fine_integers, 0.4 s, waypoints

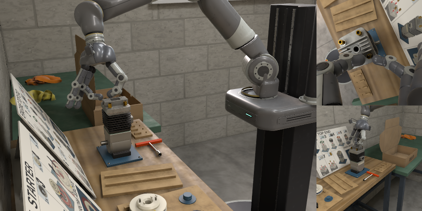R 671 23 1038, 0 43 -90, 87 -44 -21, 13, tips 0 -20 158, 30 108 170, 0 16 160, -30 108 169. Base. Camera 898 1036 1364, -35 -88 -33, -92 38 -2
67083,2278,103844,-23677,-13882,-3077,1299,0,-2019,15810,3034,10844,16961,0,1611,16023,-3034,10779,16900,0,0,0

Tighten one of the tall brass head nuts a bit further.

67092,2308,104158,-23677,-13886,-3078,1266,0,-1942,15793,3034,12383,15764,0,1642,16018,-3034,12377,15789,-7,0,7
